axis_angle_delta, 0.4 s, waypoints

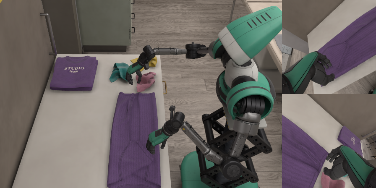R 555 -246 922, -12 1 -99, 99 1 -12, 25, tips 15 27 124, 21 67 125, 4 67 125, -13 67 122, -28 70 109. L 435 248 926, -13 0 -99, -99 -1 13, 26, tips 15 -26 124, 21 -67 125, 4 -67 126, -13 -67 122, -27 -69 110. Base. Camera 518 1216 2139, 0 -74 -67, -100 -1 1

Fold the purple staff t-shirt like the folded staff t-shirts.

right position: 0.0 0.0 0.2; rotation: 0.01 -1.00 -0.04 0.1; gripper: 2.5; thumb: 0.0 0.0 0.0; middle: 0.0 0.0 0.0; ring: 0.0 0.0 0.0; little: 0.0 0.0 0.0
left position: 0.0 0.0 0.2; rotation: -0.12 -0.99 -0.02 0.1; gripper: 2.5; thumb: 0.0 0.0 0.0; index: 0.0 -0.1 0.0; middle: 0.0 0.0 0.0; little: -0.1 0.1 0.0
base: 0.3 0.2 0.8
